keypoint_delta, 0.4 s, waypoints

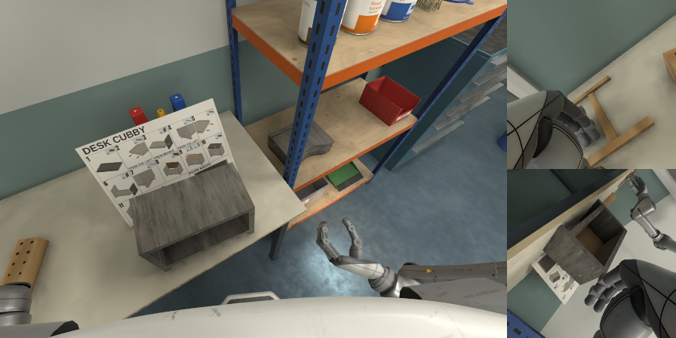R 224 619 231, -18 -17 97, -98 0 -19, 46, tips 14 20 134, 25 82 135, 7 82 135, -12 82 131. L -577 752 -67, 0 100 0, 86 0 52, 34, tips 14 -25 134, 25 -75 135, 7 -76 135, -11 -75 131. Base. Head -5 56. Camera 1573, 0 83 56, 100 0 0

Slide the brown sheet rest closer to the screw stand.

R500500500505500501496500500t500500500m500500500r500500500 L500506500496501497504501502t500498500i500501500m500502500r500500500 B500500500
